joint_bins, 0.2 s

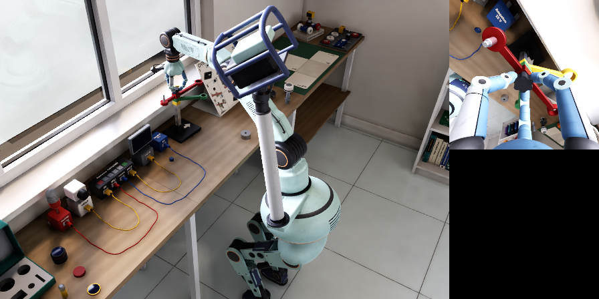R joints 6 28 50 1 90 62, 576 -62 260, 0 -1 -100, 37 -93 1, 25, tips 0 -22 146, 17 10 146, -17 11 146. Torso joints 145. Base. Camera -576 1255 1309, 43 -64 -63, -83 -55 0

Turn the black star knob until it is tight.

128 128 128 127 129 218 19 128 128 128 129 127 128 128 127 129 128 128 128 128
